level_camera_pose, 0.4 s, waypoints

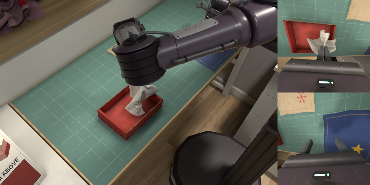R 324 874 1011, -27 96 -11, 62 26 74, 78. L 18 813 682, 9 99 10, 66 -14 74, 2. Base. Camera 979, 2 79 61, 100 -3 0
R581719503473596489562526574078 L505703421509599510566486574002 B500500500

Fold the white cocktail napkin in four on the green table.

L502712418512598514566482573000
